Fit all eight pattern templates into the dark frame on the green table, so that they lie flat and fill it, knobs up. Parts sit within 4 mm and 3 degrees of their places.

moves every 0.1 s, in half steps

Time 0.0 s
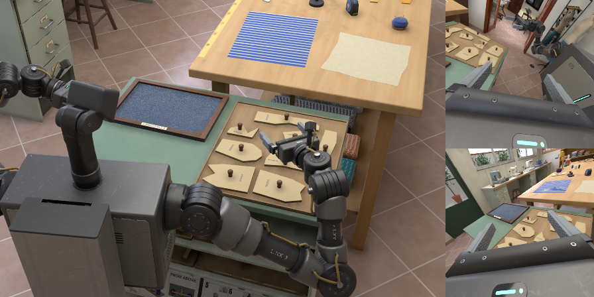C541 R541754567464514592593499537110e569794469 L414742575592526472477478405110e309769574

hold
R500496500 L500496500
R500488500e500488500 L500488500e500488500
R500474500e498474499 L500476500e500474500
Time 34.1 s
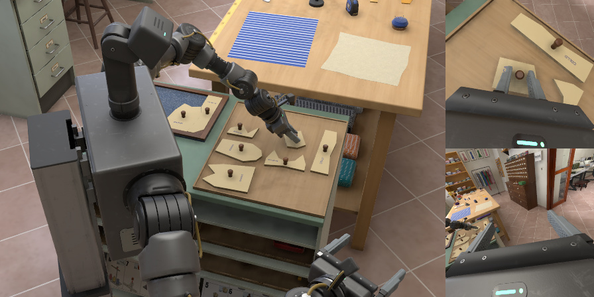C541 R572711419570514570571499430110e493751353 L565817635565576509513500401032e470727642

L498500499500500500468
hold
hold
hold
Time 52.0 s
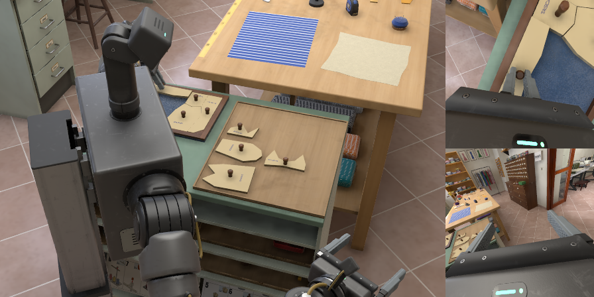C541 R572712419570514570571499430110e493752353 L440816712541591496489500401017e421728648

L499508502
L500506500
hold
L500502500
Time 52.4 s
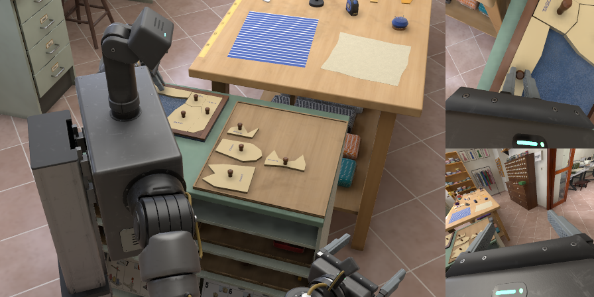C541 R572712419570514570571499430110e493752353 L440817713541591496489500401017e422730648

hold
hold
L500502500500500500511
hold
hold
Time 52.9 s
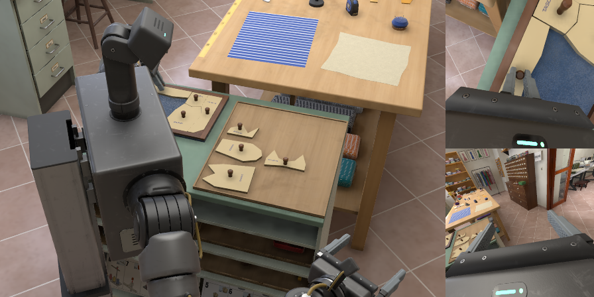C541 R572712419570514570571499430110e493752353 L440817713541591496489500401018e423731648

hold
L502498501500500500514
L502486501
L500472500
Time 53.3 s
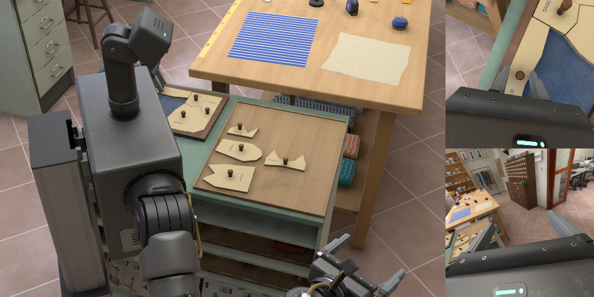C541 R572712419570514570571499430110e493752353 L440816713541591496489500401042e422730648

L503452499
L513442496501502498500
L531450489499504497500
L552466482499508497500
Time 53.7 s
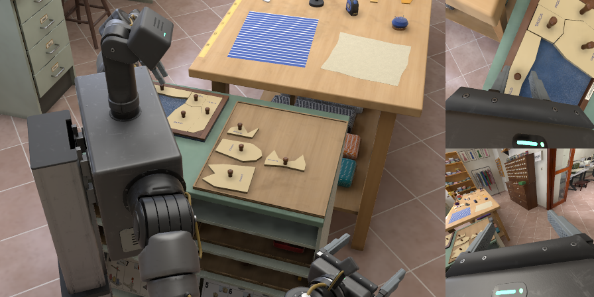C541 R571711419570514570571499430110e493752353 L443806712542591496488501401042e417718650

L579484474499512497500
L596496467499514497500
L608500457497514496500
L606498452497514496500
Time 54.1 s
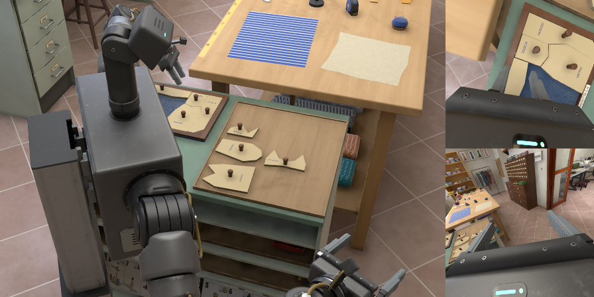C541 R572712419570514570571499430110e493752353 L462804705543590491479500402042e421715651

L607498446498516495500
L602498443498516495500
L601498436498516495500
L599498432497514496500
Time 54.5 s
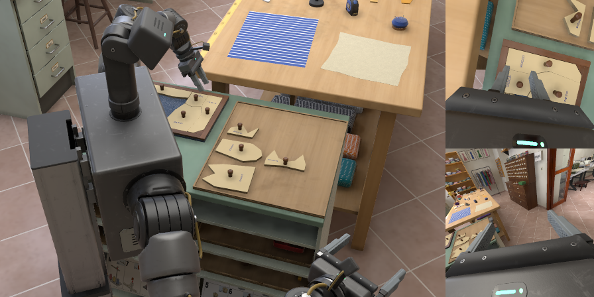C541 R572712419570514570571499430110e493752353 L481804695545588486469500405042e425715651

L594498427497514496500
L593498422498516495500
L588500418498516495500
L587498412498516495500
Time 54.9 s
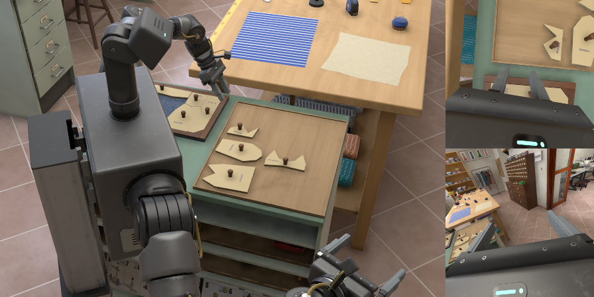C541 R572712419570514570571499430110e493752353 L504803677546587479458500409042e430716651

L584498409497516496500
L581498405497514496500
L580498399497514496500
L575500395497516496500
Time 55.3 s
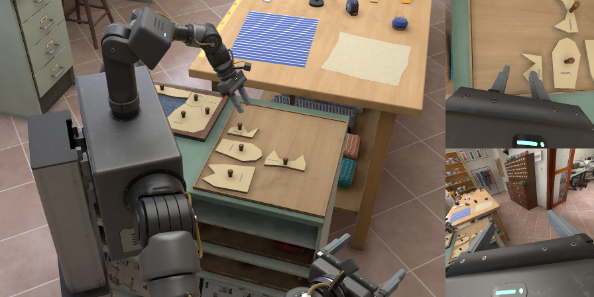C541 R572712419570514570571499430110e493752353 L521803657545585473448500415042e438718651

L572498389497516496500
L570498383497516496500e548510491
L567498381496516495500e553510489
L564500378496516495500
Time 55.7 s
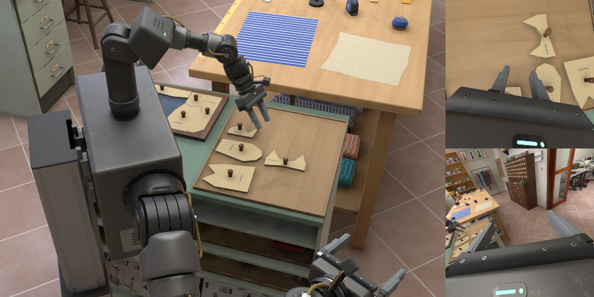C541 R572711419570514570571499430110e493751353 L537803633544583466438500421042e449721649

L558504381497514496500
L549508388497512496500
L536512413497510496500
L523514442498506499500
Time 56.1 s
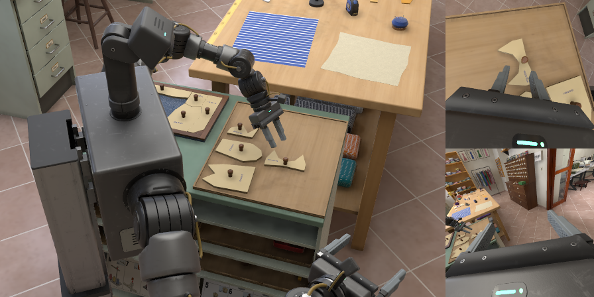C541 R572712419570514570571499430110e493752353 L547805610542581460431500427042e460726646

L511516470
L504516488500502500500
L499510497
L500504500
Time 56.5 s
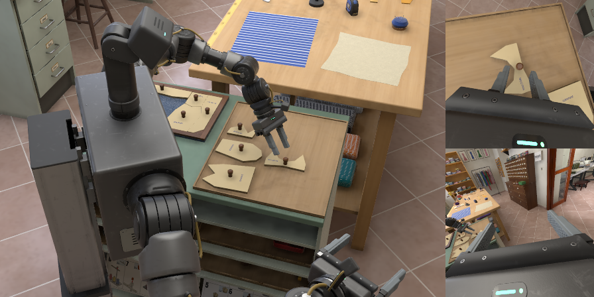C541 R572712419570514570571499430110e493752353 L549808606541581459430500429042e463728644

hold
L500500500
hold
hold
L504506497
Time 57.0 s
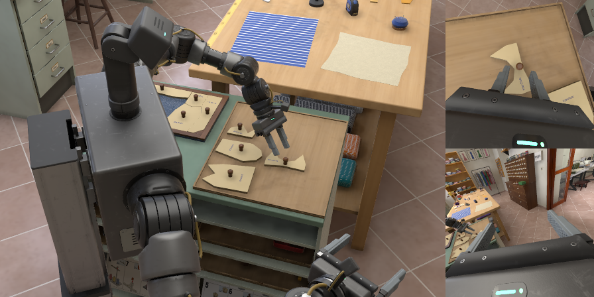C541 R572712419570514570571499430110e493752353 L549808606542581459430500428042e463728644

L506514492
L515528485
L519538481500500500490
L516536482
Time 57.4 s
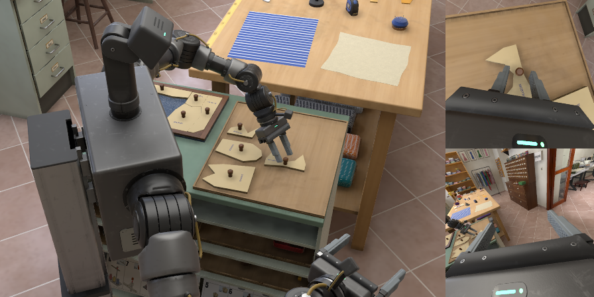C541 R572712419570514570571499430110e493752353 L552814603541581459430500429042e466732642

L510522489
L505508496
hold
hold
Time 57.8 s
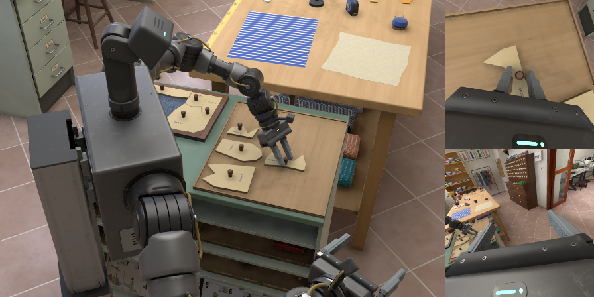C541 R572711419570514570571499430110e493752353 L553816602541581459430500429032e468734640

L500500500500500500468
hold
hold
hold
L500498500
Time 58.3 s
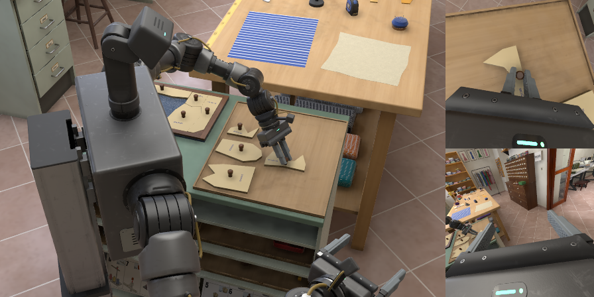C541 R572712419570514570571499430110e493752353 L553816602541581459430500429016e468734640

L500486500
L500470500
L500454500
L499446502
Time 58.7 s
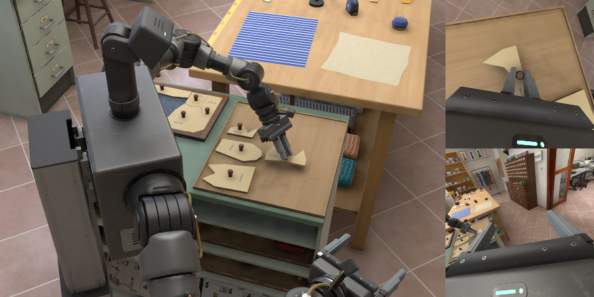C541 R572712419570514570571499430110e493752353 L553809602542581459430500428016e467731642

L498454499
L500470500
L500486500
hold
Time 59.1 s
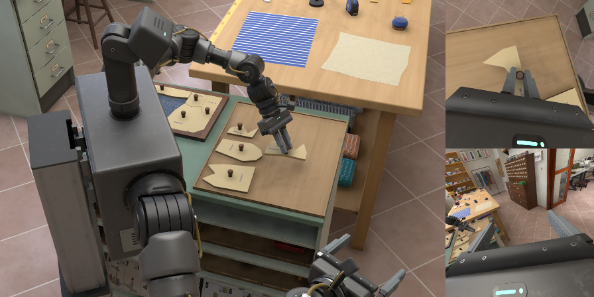C541 R572712419570514570571499430110e493752353 L553804602541581459430500429016e466727643

hold
hold
L496500503500496500500
L493500510500492500500
L479500523500480500500
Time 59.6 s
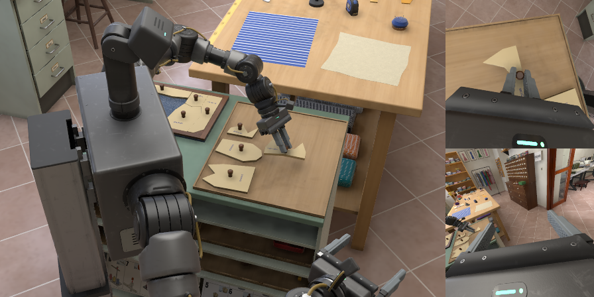C541 R572712419570514570571499430110e493752353 L552804603543581461433500426016e465727643

L463500540500466500500
L443500561498448499500
L431498577498436499500
L419498586500428500500
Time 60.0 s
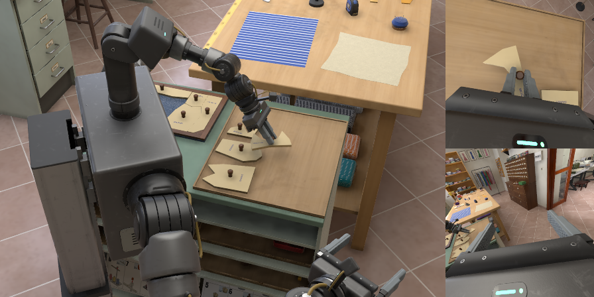C541 R572711419569514571571499430110e493752353 L539803617555581481468499405016e448726648

L415500589500426500500
L413500592500422500500
L412500591500422500500
L410500590500424500500
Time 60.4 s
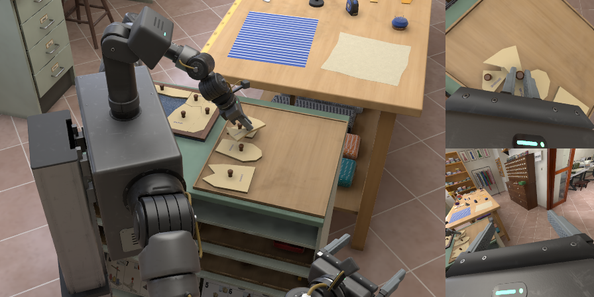C541 R572712419570514570571499430110e493752353 L521803636557581513524499403016e429721650

L407502591502424501500
L404502592501422503500
L405500590499422502500
L404500588499422502500
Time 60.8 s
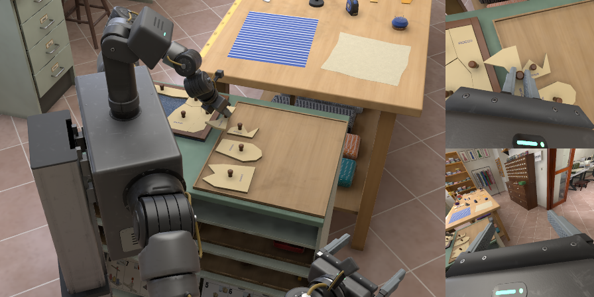C541 R572712419570514570571499430110e493752353 L500803655541582541572499431016e420716650

L402500589501422503500
L403502587501422503500
L400502588499422502500
L398500587499422502500
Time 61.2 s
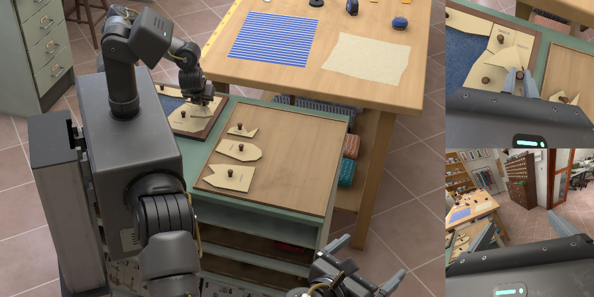C541 R572712419570514570571499430110e493752353 L479803673512582556598499480016e418714650

L397500584501420503500
L400500579501420503500e519504503
L401502577499422502500e519498503
L408504572499428502500e517502502
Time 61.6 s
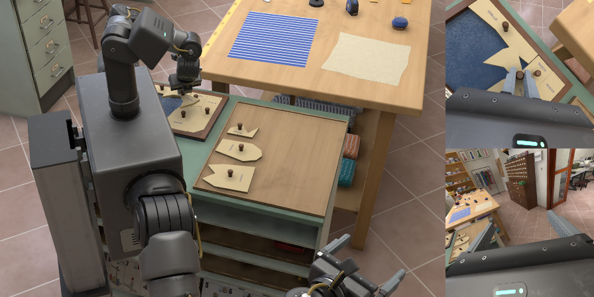C541 R572712419570514570571499430110e493752353 L461804688484582555596499530016e420714651

L415508564499434502500
L435520547499448502500
L456532531499464502500
L478540516499480502500
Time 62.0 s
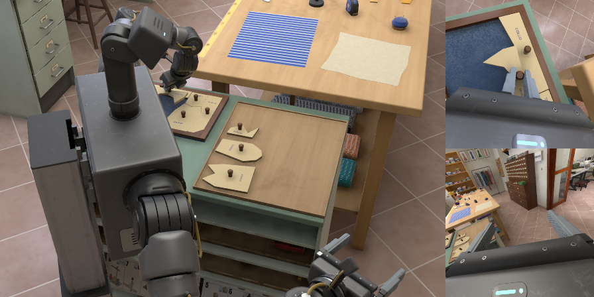C541 R572711419570514570571499430110e493752353 L446809699463582544576500565016e425717651

L490540506500492500500
L497526501500498500500
L500510500
hold
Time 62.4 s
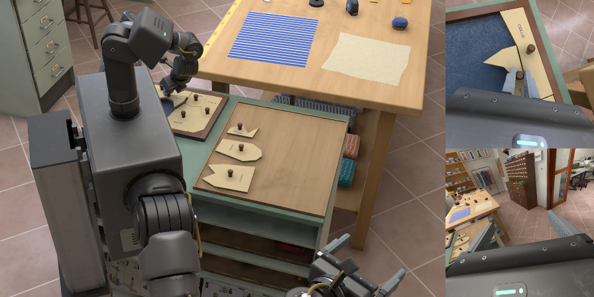C541 R572711419570514570571499430110e493752353 L445813700462582543575500567016e427720651

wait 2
L500498500
L502496501
L502496501502500501500
L502500501
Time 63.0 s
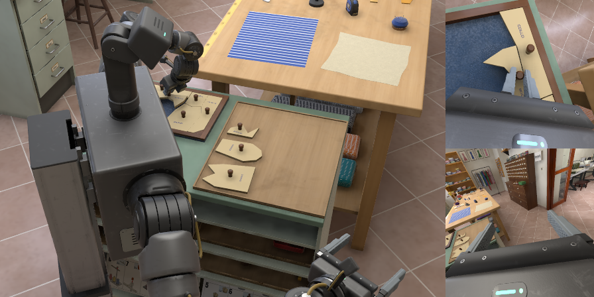C541 R572711419570514570571499430110e493752353 L446813700462582543575500567016e427720651

L500506500
L500510500
L500510500
L502508501
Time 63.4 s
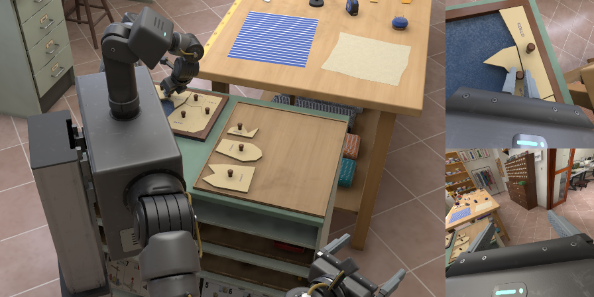C541 R572712419570514570571499430110e493752353 L446815700461581544575500567016e428721650

L502508501
L502508501
hold
L500502500
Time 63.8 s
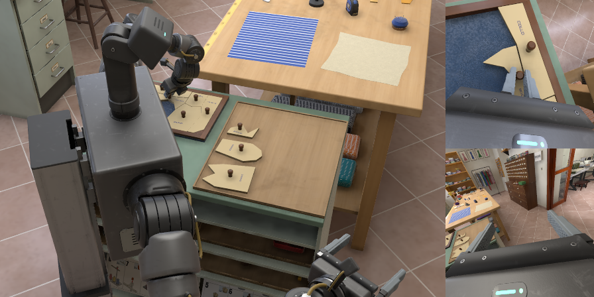C541 R572712419570514570571499430110e493752353 L446816700461581544575500567016e429722650

hold
hold
L500502500500500500512
hold
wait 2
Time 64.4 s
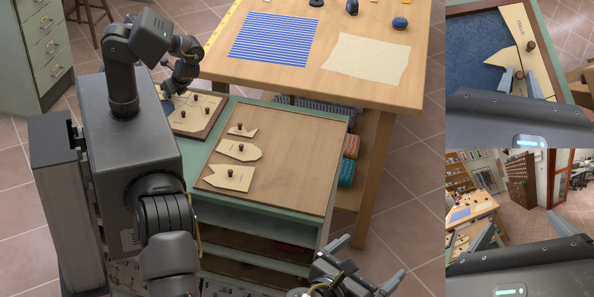C541 R572712419570514570571499430110e493752353 L446816700461581544575500567028e429722650

L500494500500500500513
L500484500
L501466498500502500500
L505448496500504500500
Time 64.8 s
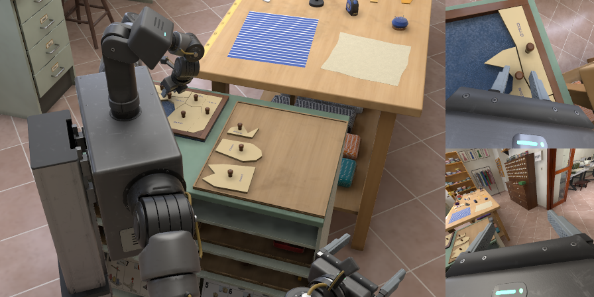C541 R572712419570514570571499430110e493752353 L446813700462581544575500566041e428720651

L513446484500510500500
L526458468500522500500
L542476450500536500500
L559490431500550500500
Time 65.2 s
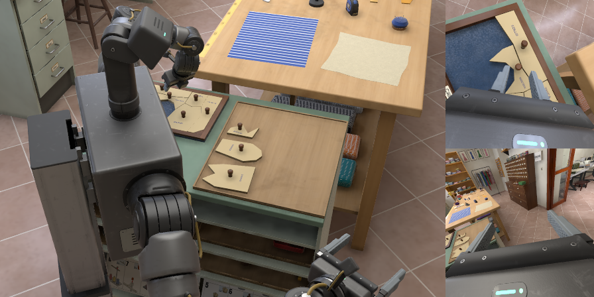C541 R572712419570514570571499430110e493752353 L451804694469581549584500553041e423716651

L570498417502560501500
L577500409502564501500
L579500406500566500500
L581500402500566500500
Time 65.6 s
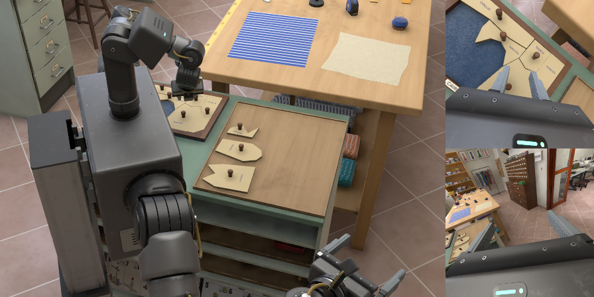C541 R572712419570514570571499430110e493752353 L467803675494581559599500511041e422716651

L581502400500566500500
L580502399500566500500
L580500399500568500500
L580500399501568498500e507504499
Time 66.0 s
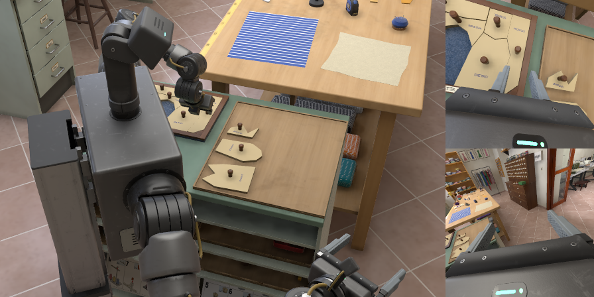C541 R572712419570514570571499430110e493752353 L484803654522580555593500463041e424719651

L580500395501568498500e507504499
L579500397501566498500e504512497
L576502398500564500500
L570506406499560497500
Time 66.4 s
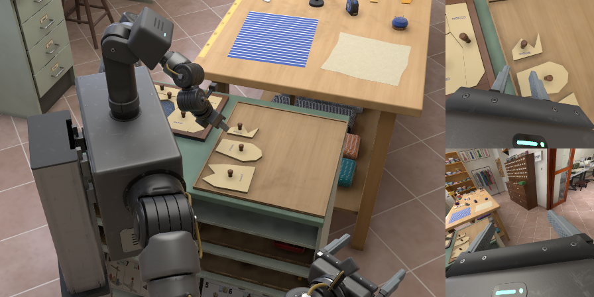C541 R572712419570514570571499430110e493752353 L500804633545580540565501424041e427722650

L560508421499552497500
L545512440499540497500
L529516461499526497500
L514518482
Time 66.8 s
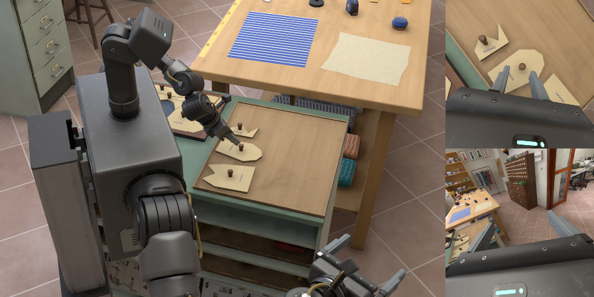C541 R572712419570514570571499430110e493752353 L510806619556579525540500409041e429726649

L505514496500504500500
L502508501
L500504500
hold
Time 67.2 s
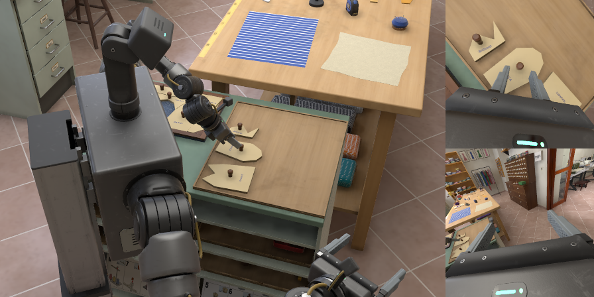C541 R572712419570514570571499430110e493752353 L511808619556579524539500408041e429728649

hold
L504506502
L509514505
L520528508
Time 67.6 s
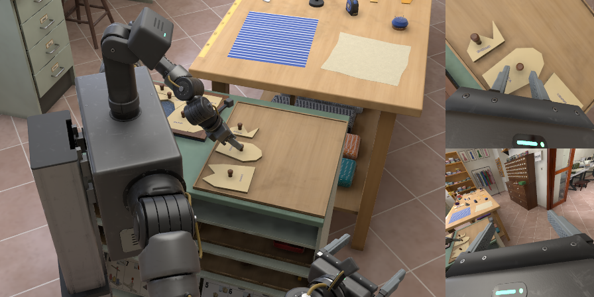C541 R572712419570514570571499430110e493752353 L512810619556579524539500408041e429728649

L528538510500500500490
L525532509
L515520506
hold
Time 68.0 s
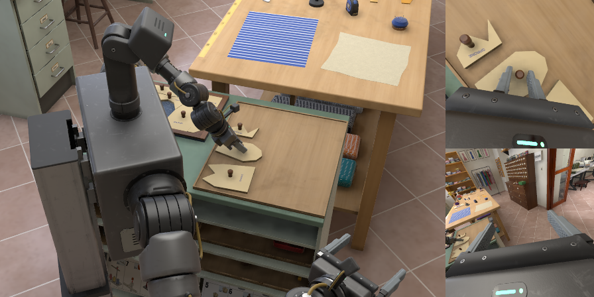C541 R572712419570514570571499430110e493752353 L517816621556579524539500408031e433733648

L500502500
hold
L500500500500500500468
hold
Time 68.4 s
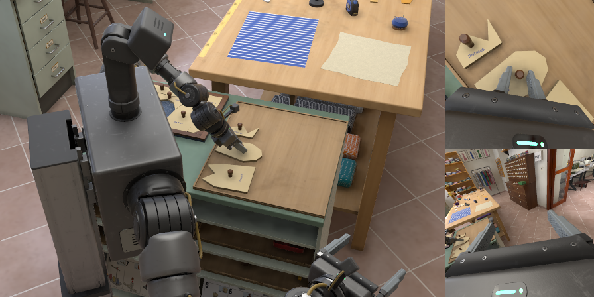C541 R572712419570514570571499430110e493752353 L516816621556579524539500408029e433733648

hold
hold
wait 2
L500492500
L500478500
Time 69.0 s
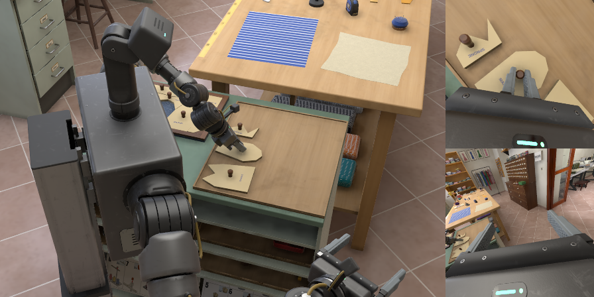C541 R572712419570514570571499430110e493752353 L516816621556579524539500408017e433733648

L500462500
L500448500
L499448502
L499462502
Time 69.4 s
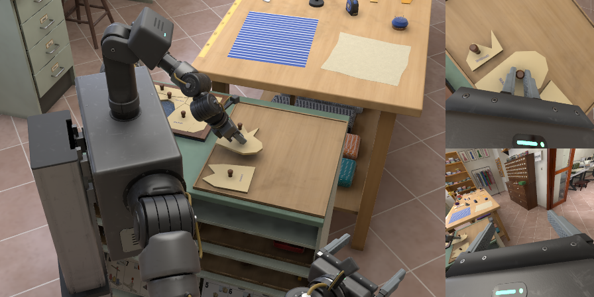C541 R572712419570514570571499430110e493752353 L516807621556579523539500408017e432728649

L502478501
hold
L500498500
hold
hold
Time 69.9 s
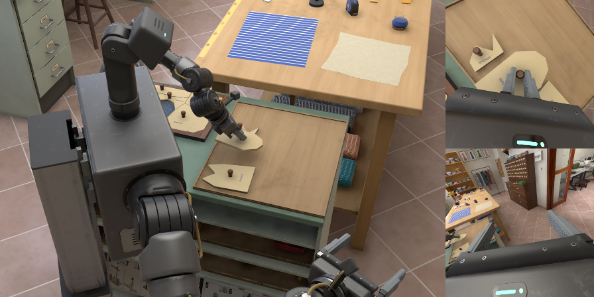C541 R572712419570514570571499430110e493752353 L516804621556579524539500408017e433727649

L496500503500498500500
L489500508500494500500
L473500522500484500500
L455498539500472500500
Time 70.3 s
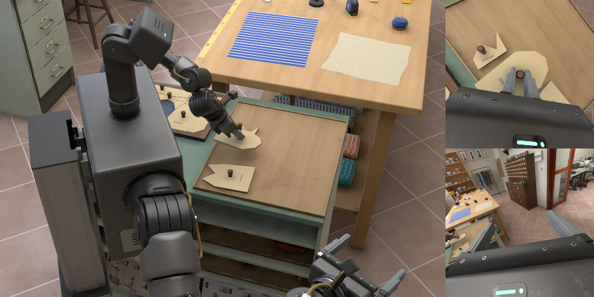C541 R572712419570514570571499430110e493752353 L514804623555579527544500410017e431726650

L431498559500456500500
L410498573500446500500
L399500580500438500500
L392500586502434501500
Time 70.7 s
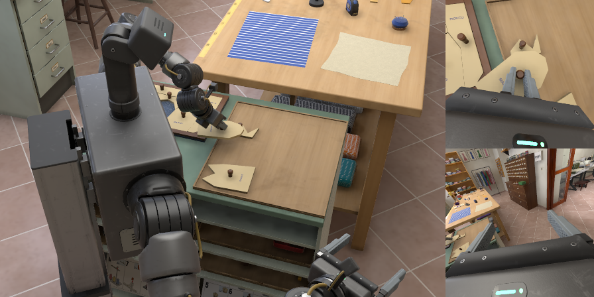C541 R572711419570514570571499430110e493752353 L497804637542579544573499432017e425721650

L392500586501434503500
L391500587501432503500
L388500588501432503500
L387500586502432501500
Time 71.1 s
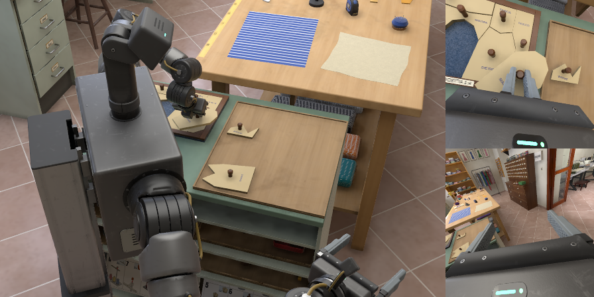C541 R572712419570514570571499430110e493752353 L474803654517580558596499473017e422718650

L387500583502432501500
L388500581501434503500
L396502574499438502500
L408506564500444500500
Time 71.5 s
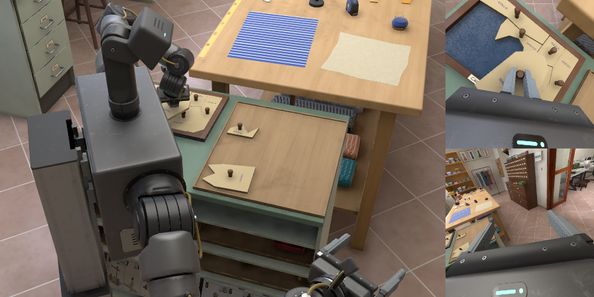C541 R572712419570514570571499430110e493752353 L451804671488579560598500520017e415713650

L427518550500456500500
L449530532500470500500
L473538517500484500500
L490538506
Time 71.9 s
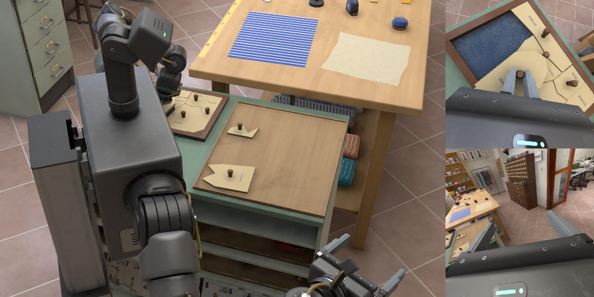C541 R572711419570514570571499430110e493752353 L439809679474579555590500543017e413713650

L499524502500498500500
L500510500
hold
hold
